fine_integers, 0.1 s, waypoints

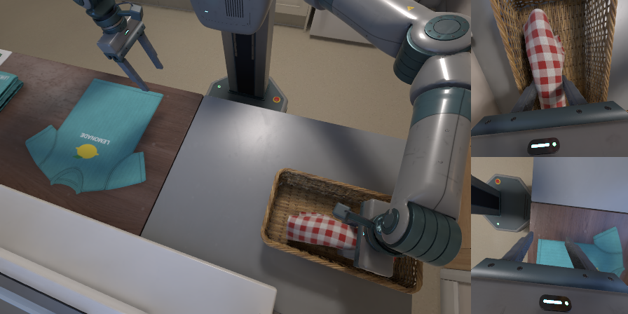R 440 -136 919, 1 14 -99, 100 -2 0, 84. L 721 533 835, -1 0 -100, -100 -1 1, 61. Base. Camera 818 319 1437, -34 -19 -92, -32 94 -7
43987,-13568,91885,-21714,-21326,-1538,8421,72068,53341,83494,22287,-22092,-80,6076,0,0,0

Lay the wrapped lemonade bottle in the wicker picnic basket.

43918,-13648,91860,-21697,-21289,-1491,8421,68017,53230,81250,22285,-22095,-99,5078,-41,6,1
